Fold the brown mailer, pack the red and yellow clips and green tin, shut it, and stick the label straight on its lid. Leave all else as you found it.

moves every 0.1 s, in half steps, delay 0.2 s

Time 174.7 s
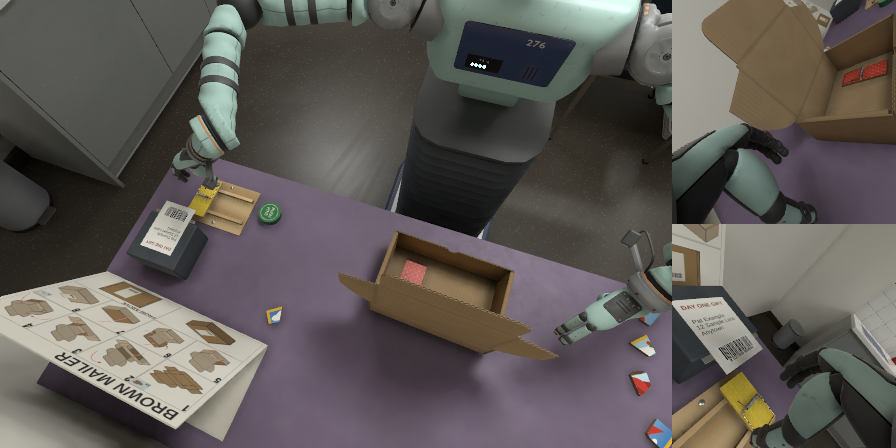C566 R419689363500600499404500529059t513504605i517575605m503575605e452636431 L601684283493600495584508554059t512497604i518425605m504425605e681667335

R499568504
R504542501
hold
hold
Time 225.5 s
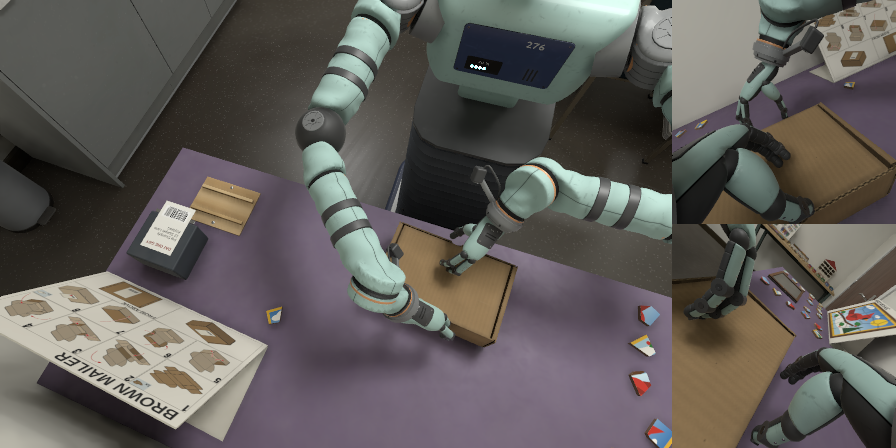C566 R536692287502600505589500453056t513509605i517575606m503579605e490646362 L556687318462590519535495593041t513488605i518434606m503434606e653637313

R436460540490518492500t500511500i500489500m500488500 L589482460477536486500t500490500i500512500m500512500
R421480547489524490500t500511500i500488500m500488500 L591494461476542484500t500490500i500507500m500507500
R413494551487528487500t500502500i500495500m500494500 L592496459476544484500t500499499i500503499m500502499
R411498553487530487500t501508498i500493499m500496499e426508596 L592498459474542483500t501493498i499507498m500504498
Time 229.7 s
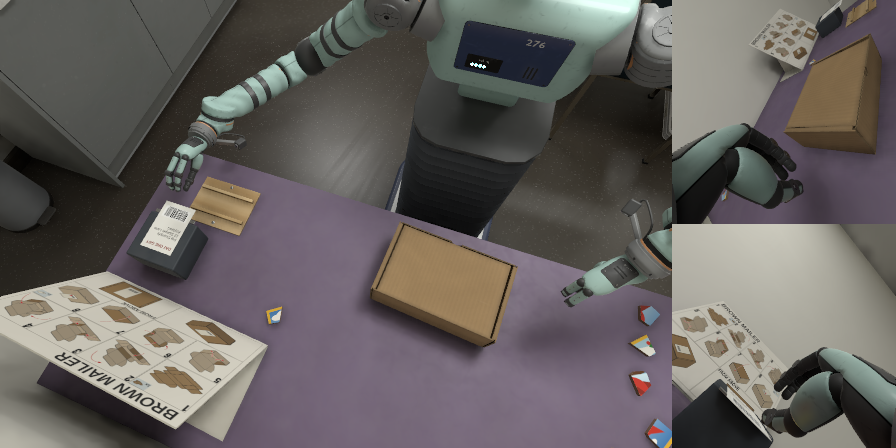C566 R411690359469549418483413455022t512522605i517557605m503557605e483693452 L603682296492600495586509550010t512472604i518449605m503449605e692619336

R490510472
R490504478
R496500488
hold
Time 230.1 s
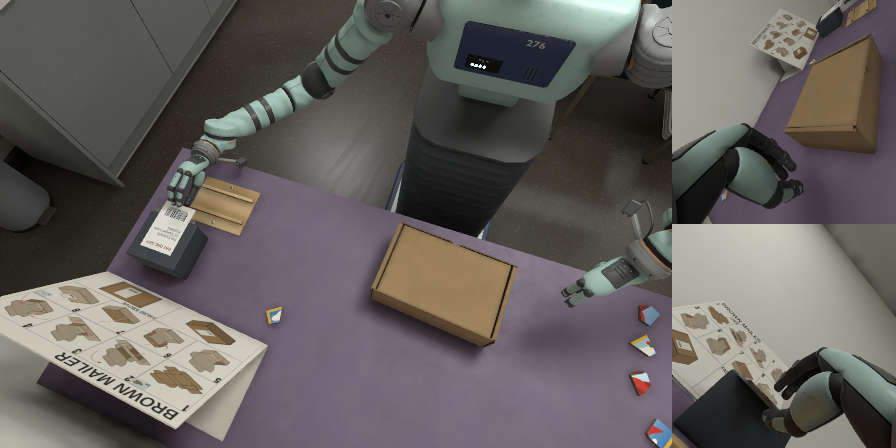C566 R409697353468543416485410460022t512522605i517557605m503557605e485697439 L603682296492600495586509550010t512472604i518449605m503449605e692619336

hold
hold
hold
Rt500503500i500498500m500497500
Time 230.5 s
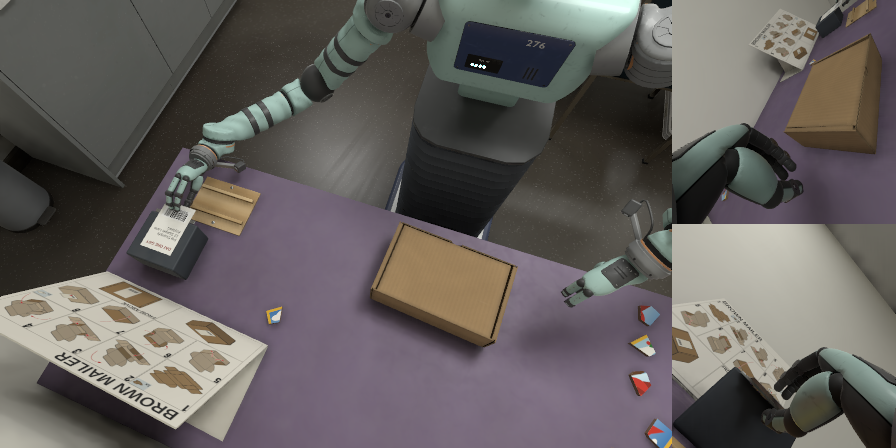C566 R409697351468544416485410459022t512522605i517557605m503557605e484697438 L603682296492600495586509550010t512472604i518449605m503449605e692619336

Rt500505500i500496500m500495500
Rt500505500m500495500
Rt500505500i500496500m500495500
Rt500505500i500496500m500495500
Rt500505500i500496500m500495500
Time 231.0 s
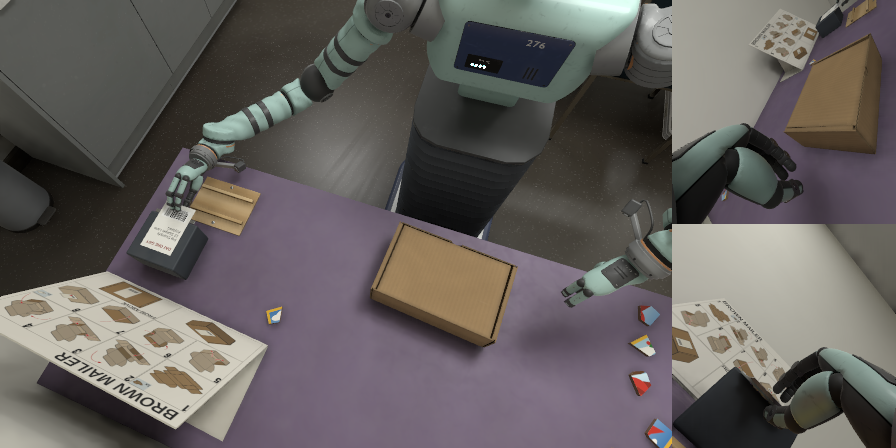C566 R408697351468544416485410459013t513527605i517553605m503552605e484697438 L603682296492600495586509550010t512472604i518449605m503449605e692619336

Rt500505500i500496500m500495500
Rt500505500i500496500m500495500
Rt500505500i500495500m500494500
Rt500505500i500495500m500499500
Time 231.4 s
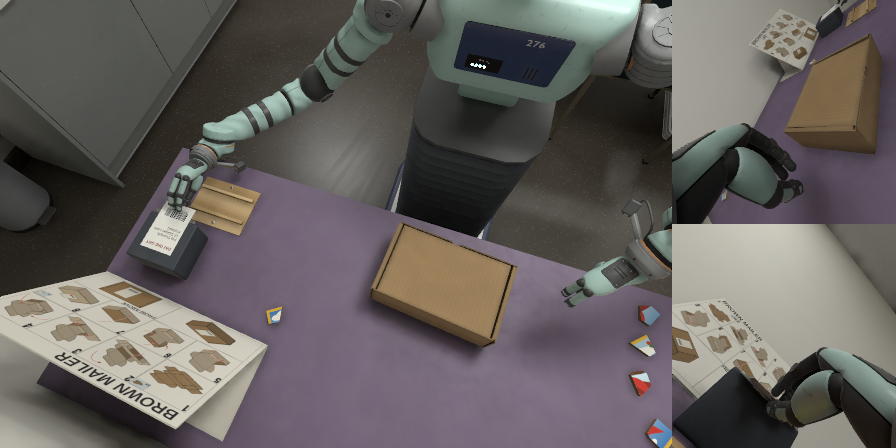C566 R408697351468544416485410459003t513532605i517549605m503547606e484697438 L603682296492600495586509550010t512472604i518449605m503449605e692619336

Rt500502499i500495500
Rt500506498i500499499m500497498
Rt501509497i500496498m500494498
Ri500497498
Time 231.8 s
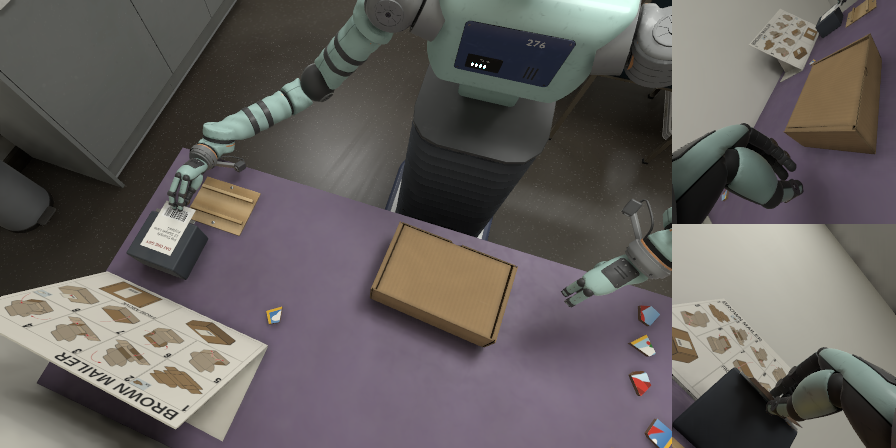C566 R409697351468544416485410459000t513533605i518545606m503546606e484697438 L603682296492600495586509550010t512472604i518449605m503449605e692619336

R500496500t501509497
R501488504m501495498
R501478509t501508497
R503464511
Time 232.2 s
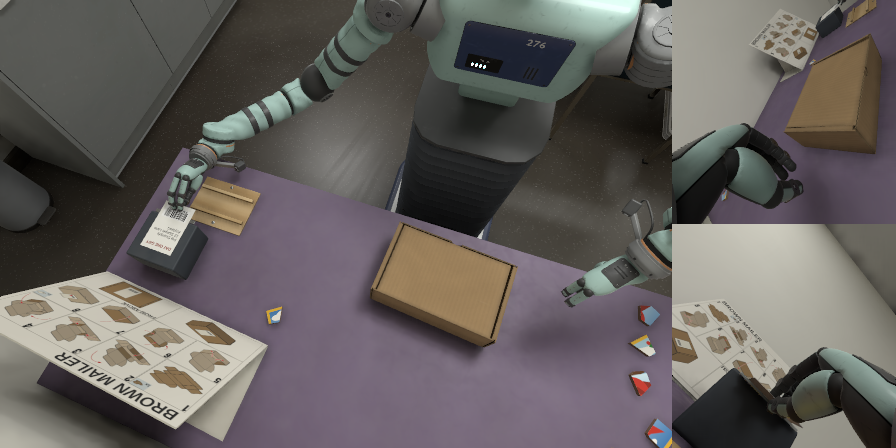C566 R409696351468544416485410459000t513535605i518545605m503545606e484697438 L603682296492600495586509550010t512472604i518449605m503449605e692619336

R504448514e482482534
R504442512
R504438508
R501424503
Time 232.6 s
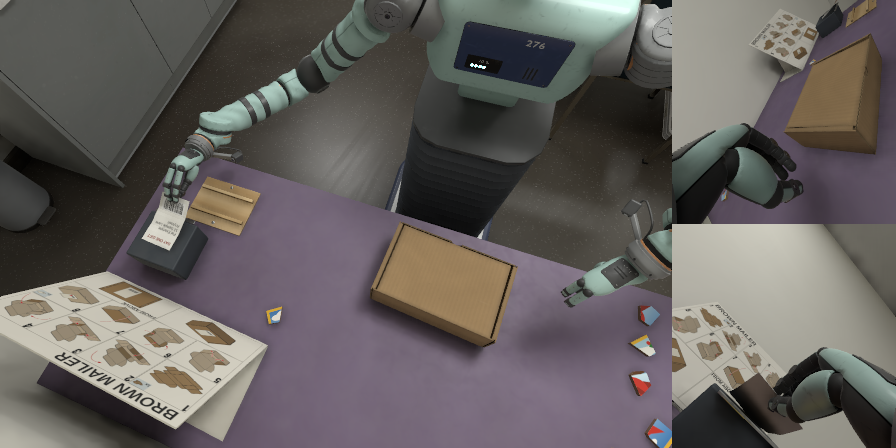C566 R409688353468544416484410459000t513536604i518545605m504544606e482695443 L603682296492600495586509550010t512472604i518449605m503449605e692619336

R500418500
R502444501
hold
R502494501
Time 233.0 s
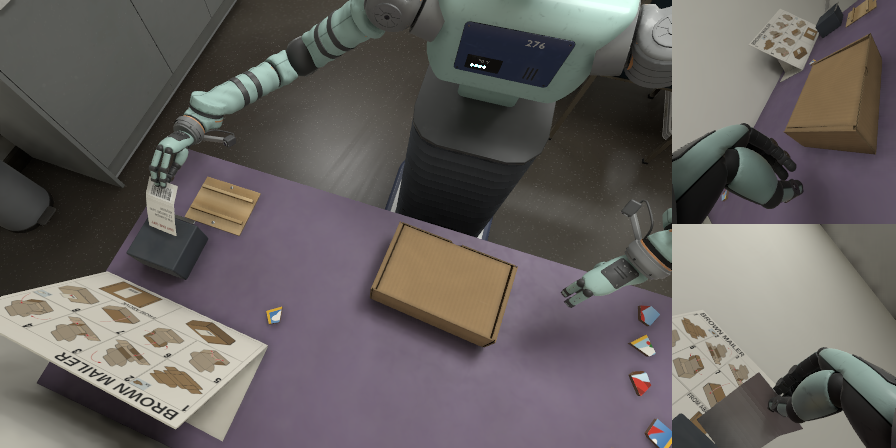C566 R409672353468544416484410459000t513536604i518545605m504544606e475686451 L603682296492600495586509550010t512472604i518449605m503449605e692619336

hold
Rt500505498i499495498
Re506510487
Re515524473
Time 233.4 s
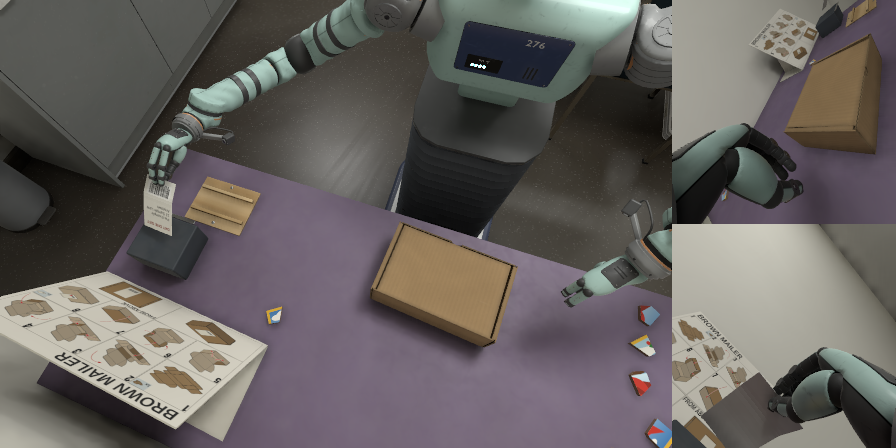C566 R409672353468544416484410459000t513536604i518545605m504544606e475686451 L603682296492600495586509550010t512472604i518449605m503449605e692619336

R501496503e521532463
Re524534453
Re523528457
hold
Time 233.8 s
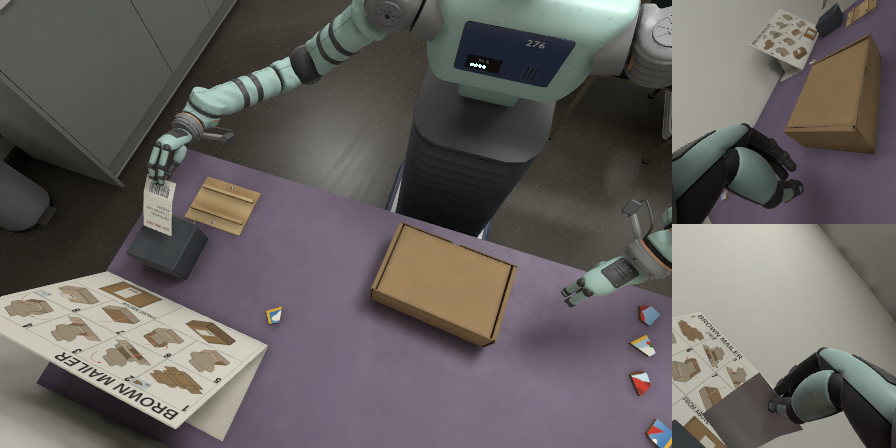C566 R409672353468544416485410459000t513535604i517545605m504543606e478690446 L603682296492600495586509550010t512472604i518449605m503449605e692619336

hold
hold
hold
Re487484521
Re476470540
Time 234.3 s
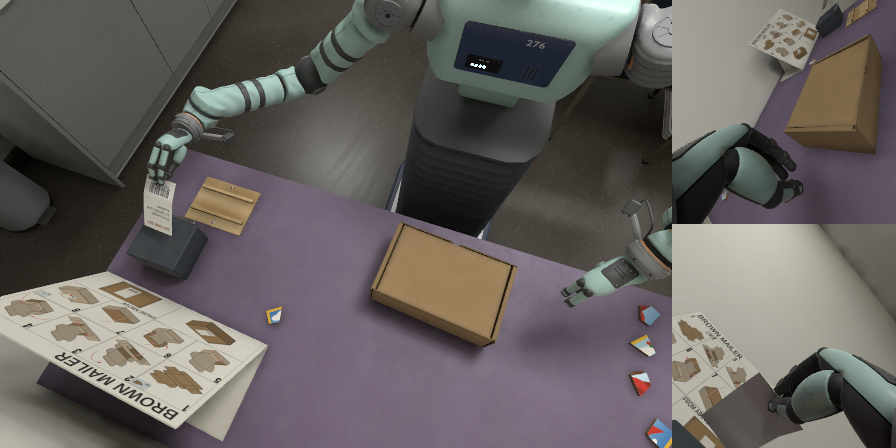C566 R409672353468544416485410459000t513535604i517545605m504543606e481694441 L603682296492600495586509550010t512472604i518449605m503449605e692619336

Re475468538
R508496501e481474532 L497496503504498499500
R545490492498500499500 L478488501519482500500
R582482481 L458482501535466501500
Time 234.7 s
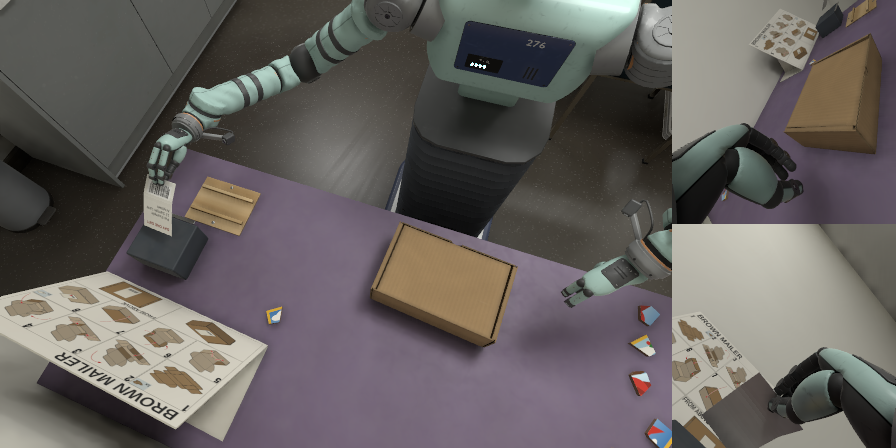C566 R409672353468544416485410459000t513535604i517545605m504543606e476687450 L603682296492600496586509550010t512472604i518449605m503449605e691619335

R599478476497500501500 L449480500542458501500
R602478477 L449480502544456502500
R602478479496500501500e473448535 L451480503540456505500
R602478479495500503500e476456515 L453480503539456509500
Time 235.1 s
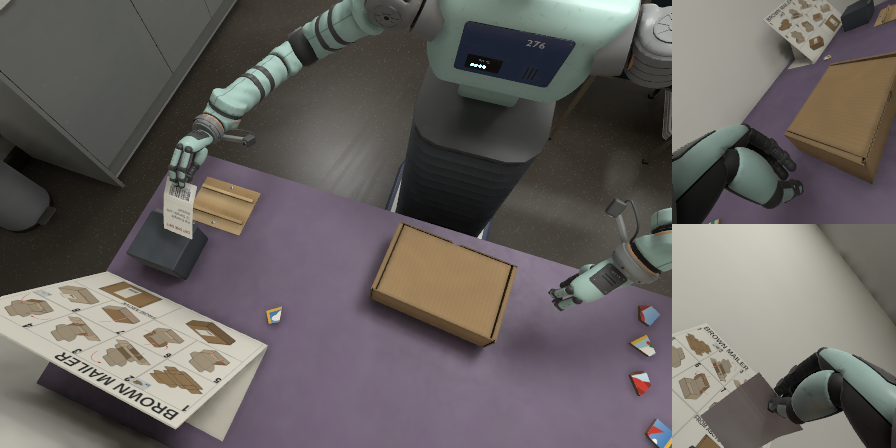C566 R424669349467543416484410460000t513535604i517545605m504543606e476684458 L595679296491598517573495568010t512472604i518449605m503449605e684619329

R602480477e475464500 L457482503538454513500
R601480477497500501500e478478484 L457482503535452514500
R601480477e484494473 L458482505535452514500
R598482478497500501500e492512461 L461482504531456515500
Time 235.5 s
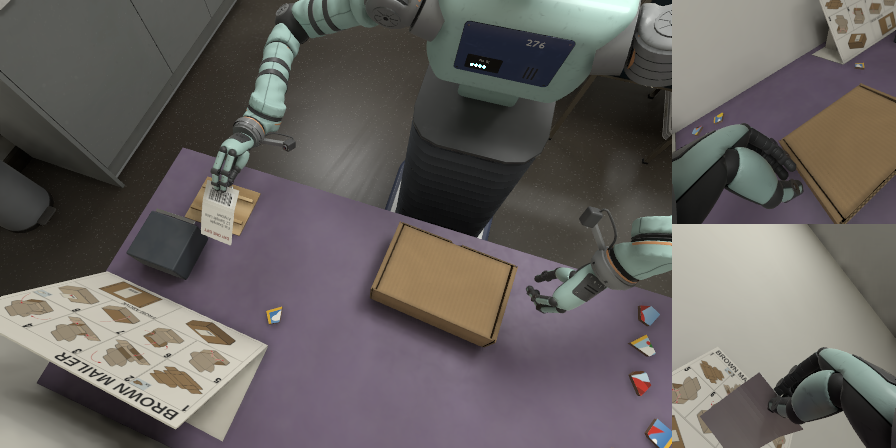C566 R446665344466541415485409462000t513535604i517545605m504543606e470673464 L583675297475588541547474585010t512472604i518449605m503449605e675618323

R598488478496502501500 L475490504518474510500
R601494477 L495494503505492504500
R601498475497500501500
R599504474e539568435
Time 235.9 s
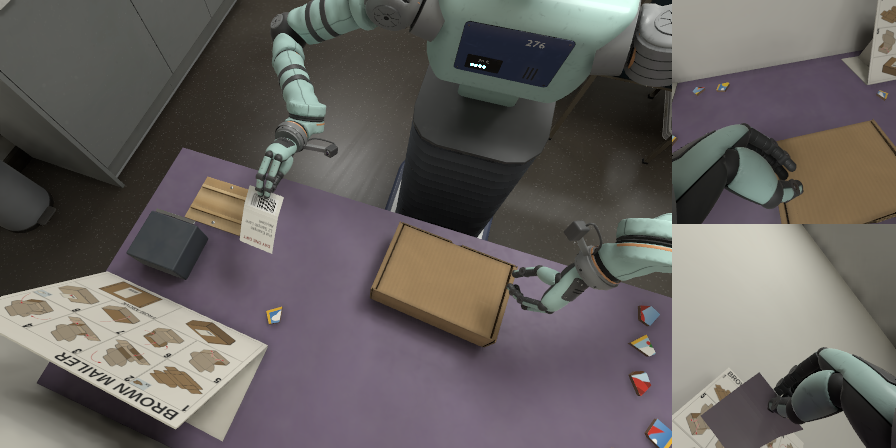C566 R471663338464538415485408465000t513535604i517545605m504543606e469679452 L574672298454574548523458588010t512472604i518449605m503449605e671617320

R599510474497500501500 L501498503
R599514474
R599514474497500501500
R597514473e583556447
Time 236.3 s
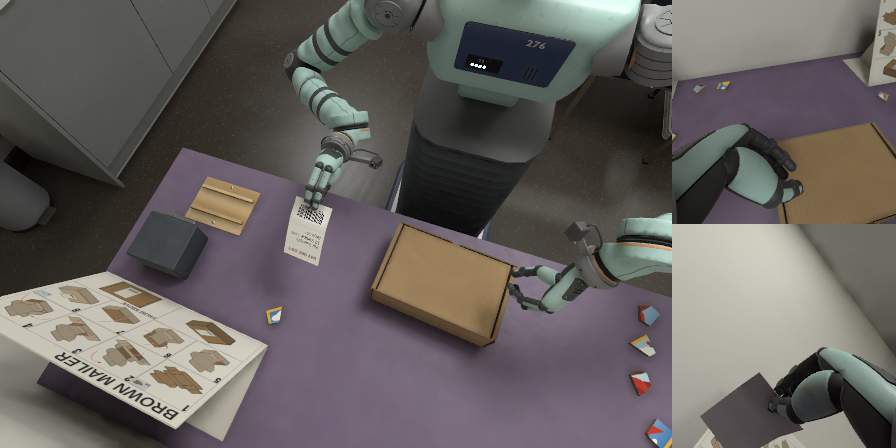C566 R491664333463537415485407467000t513535604i517545605m504543606e477691442 L574672298453574548523458588010t512472604i518449605m503449605e671617321

R597516473497498501500e588548451
R597516473497500501500
R597516473497500501500
R597516473497500501500
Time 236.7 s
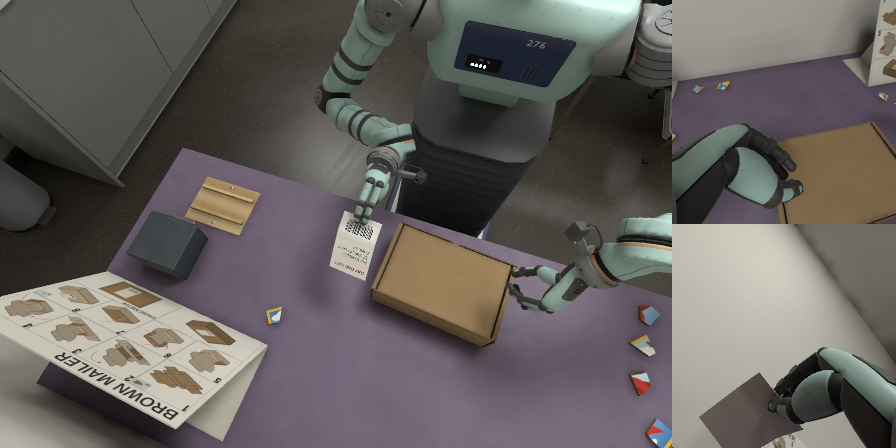C566 R515669326462534414486406469000t513535604i517545605m504543606e501706427 L574672298453574548523458588010t512472604i518449605m503449605e671618321

R597514473497500501500e564508454
R599516474e537496439
R597516475497500501500e534492435
R588514477497500501500e550494451
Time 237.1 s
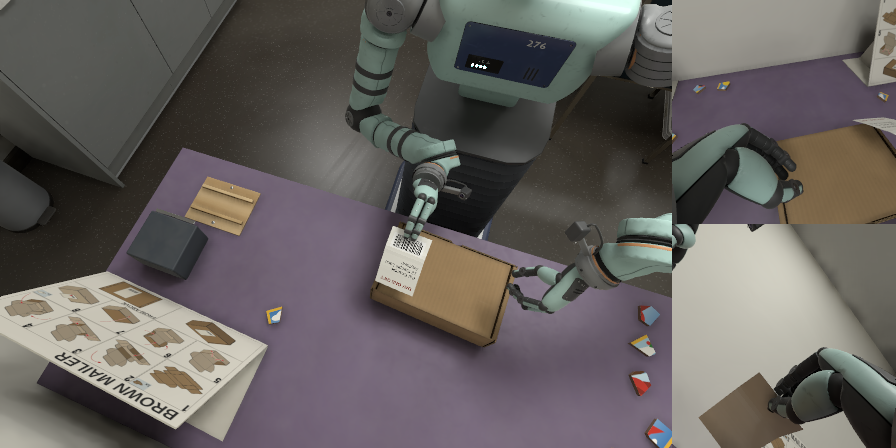C566 R538672319460532414486405471000t513535604i517545605m504543606e516708416 L574672298453574548524458588010t512472604i518449605m503449605e671617321

R553508486
R517500499
hold
hold
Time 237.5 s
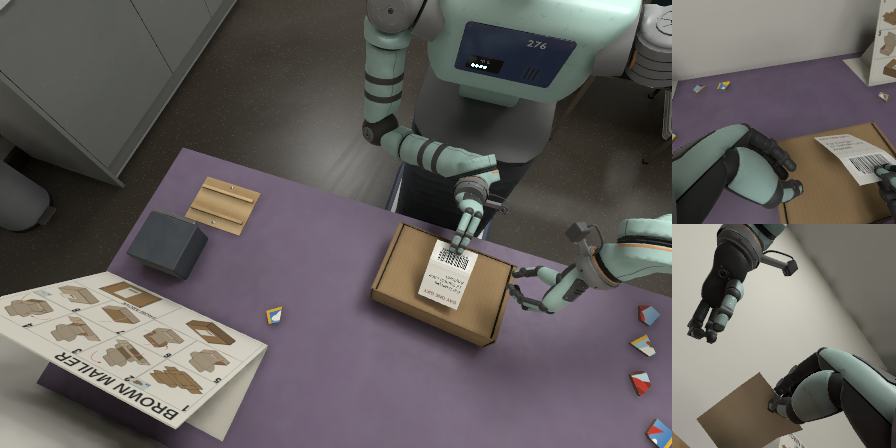C566 R553675314459531414487405472000t513535604i517545605m504543606e523708410 L575672298453574548524458588010t512472604i518449605m503449605e671617321

hold
hold
R497498501
R495498503 L497496503
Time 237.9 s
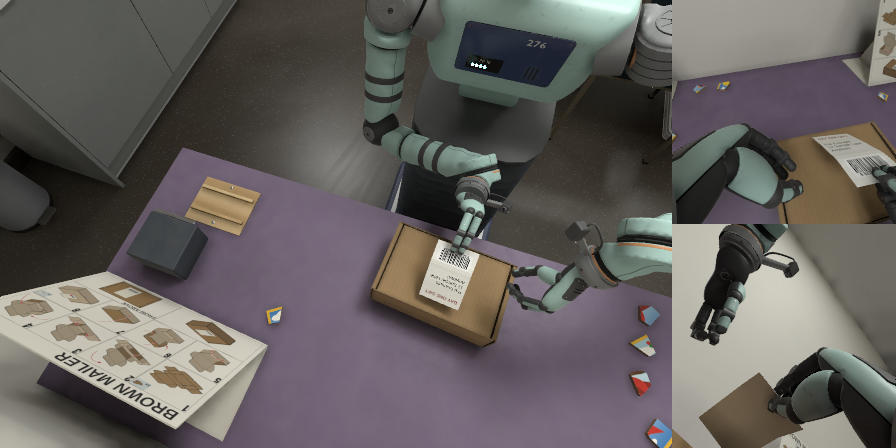C566 R553675315460531414487405472000t513535604i517545605m504543606e523708410 L574672298453574548524458588010t512472604i518449605m503449605e671617321

R495498503
hold
hold
hold
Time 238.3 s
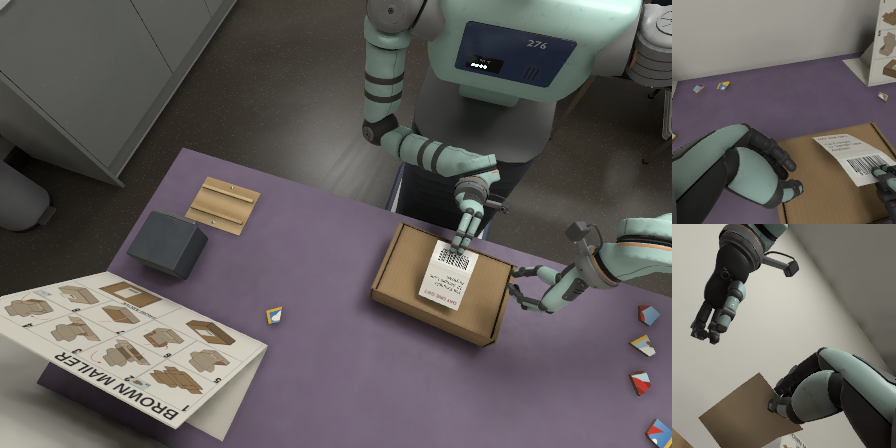C566 R553675315460531414487405472000t513535604i517545605m504543606e523708410 L574672298453574548524458588010t512472604i518449605m503449605e670617320

R503508505501500503500 L489500501
R504518508502500507500 L477504499
R504522508503502509500 L473506499
R506522508504502508500 L473506499
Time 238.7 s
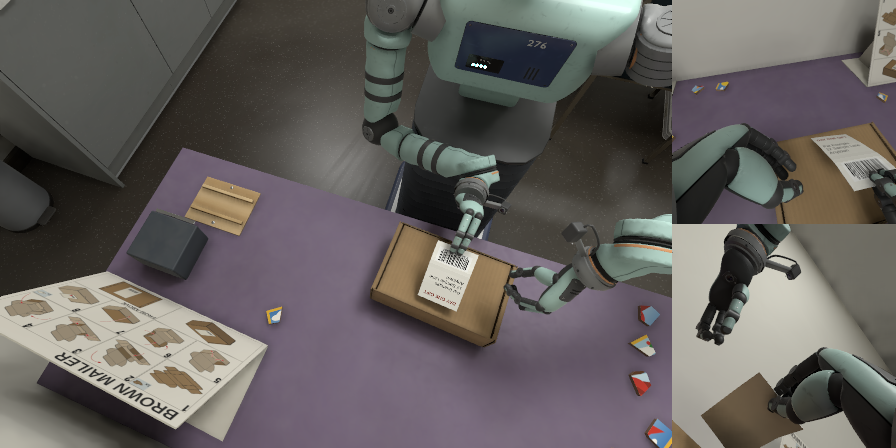C566 R553677315459531414489405471000t513535604i517545605m504543606e523708410 L573672298453574548524458588010t512472604i518449605m503449605e670618320

R506526508 L473504497500500500500
R503528509 L473504499
R503528511 L473506499
R503524511 L470508503
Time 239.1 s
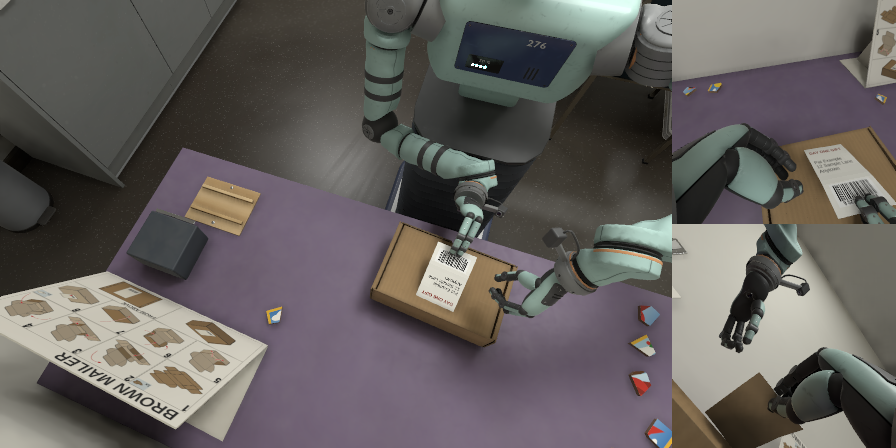C566 R554683316457531415492405469000t513535604i517545605m504543606e523708412 L567674297454574549524457587010t512472604i518449605m503449605e664619317

R501522509 L451522509e454510485
R502518507 L433536518500500500500e430514481
R501510504 L423542521e423522483
L426542520e430532487
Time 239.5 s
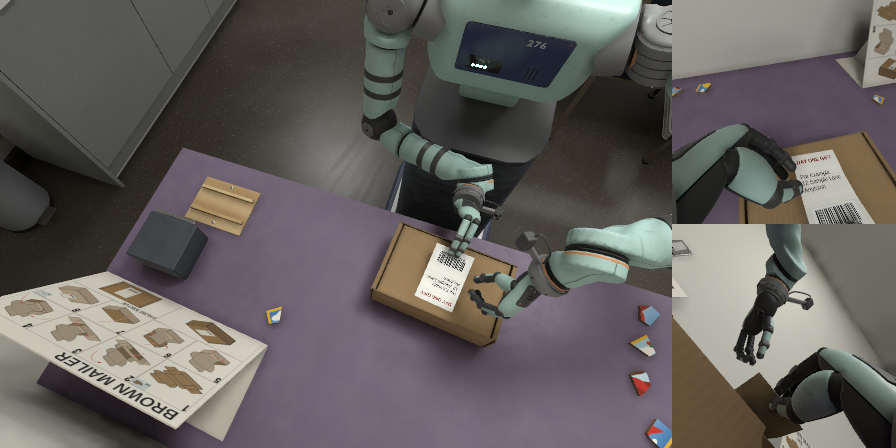C566 R555690318457531415493405469000t513535604i517545605m504543606e523709415 L555680298454574549524457587010t512472604i518449605m503449605e652622314

L455538515e454530493
L485530508
L501524504
L503522503
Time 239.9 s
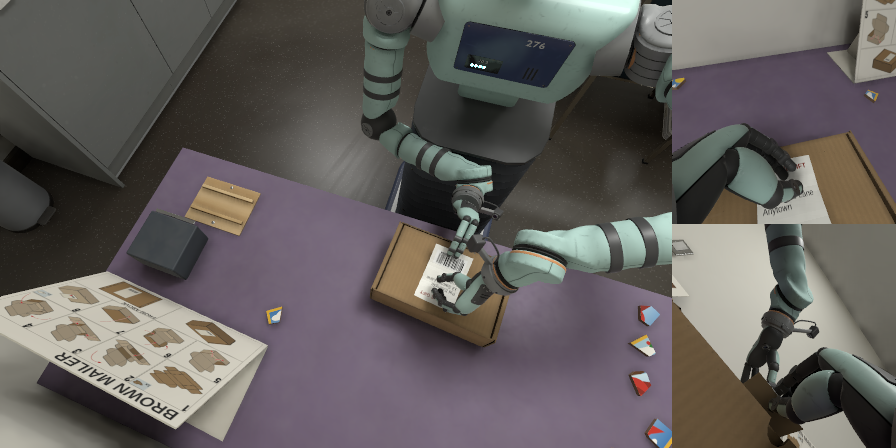C566 R555690318457531415492405469000t513535604i517545605m504543606e523709415 L545688301454574549524457587010t512472604i518449605m503449605e643626312

L499512502
L499502502
L502488507
L504476512m499496502
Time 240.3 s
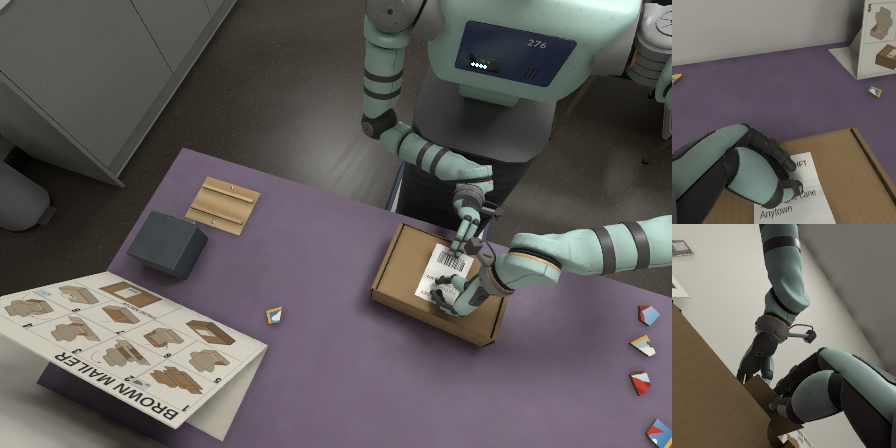C566 R555690318457531415492405469000t513535604i517545605m504544606e523709415 L545692301454574549524458587009t512472604i518449605m504452604e642629312

L511478529
R501496504499500502500 L519492544
L518510535m500501499
R499498502 L508524520
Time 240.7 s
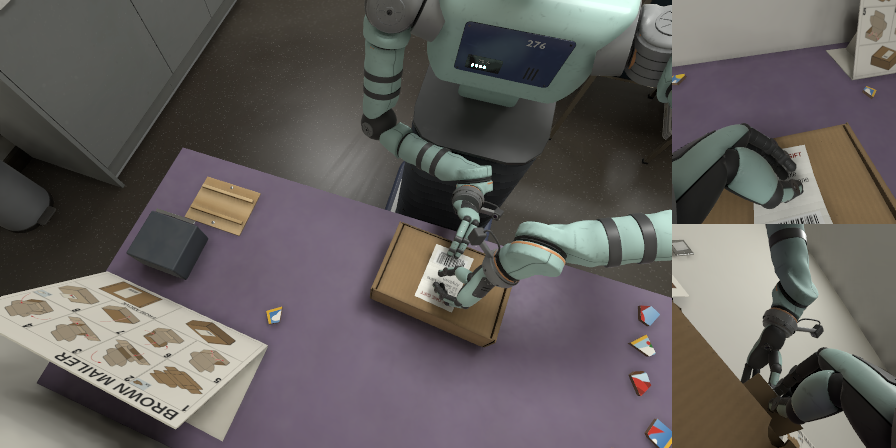C566 R555690318457531415493405469000t513535604i517545605m504543606e522709415 L548689306453574548524458587011t512472604i518449605m503449606e645626312

L501518509
Lm500498501
L501504504
R499496502 Lm500495503
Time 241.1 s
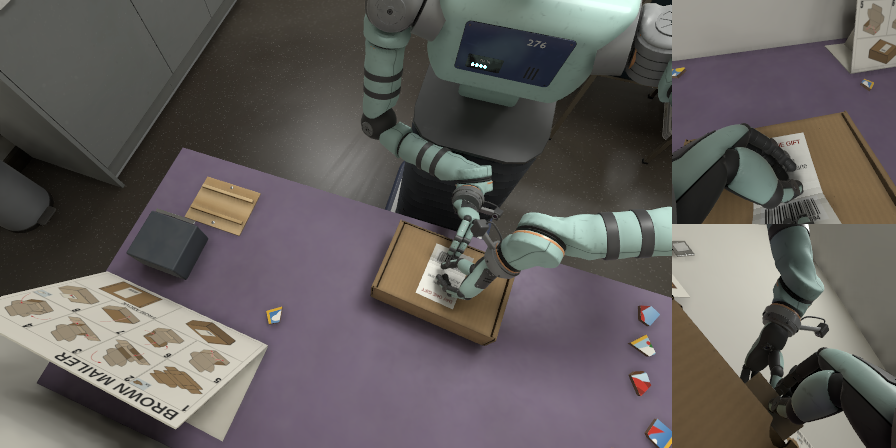C566 R555690318457531415493405469000t513535604i517545605m504544606e522709415 L549692309453574548524458588008t512472604i518449605m504453603e646628312

Lm500494503
Lm500494504
Lm499493504
Lm499492504
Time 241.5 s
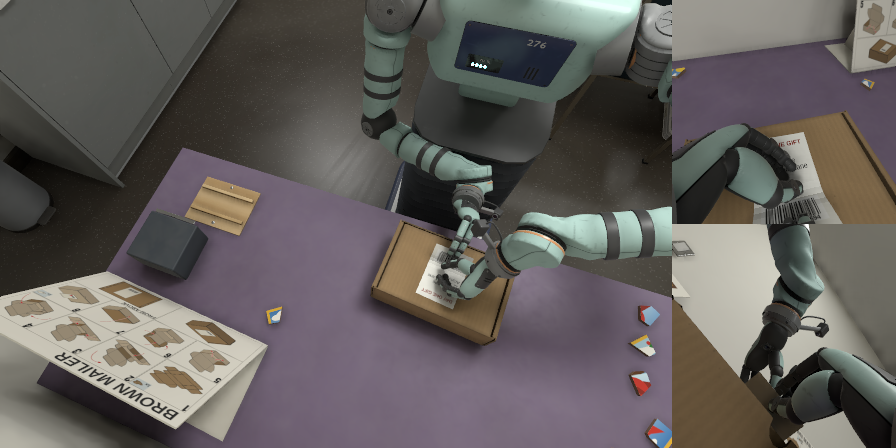C566 R555690318457531415493405469000t513535604i517545605m504544606e522709415 L549692309454574548524458588008t512472604i518449605m504453603e646628312

Rt500503499i500498499m500498499 L499506504m499491504
R499494502t500501500i500499500m500499500 L499510504
R499492502t500499500i500501500m500501500 Lm499489504
Rt500499500i500502500m500502500 L500510506m499488505
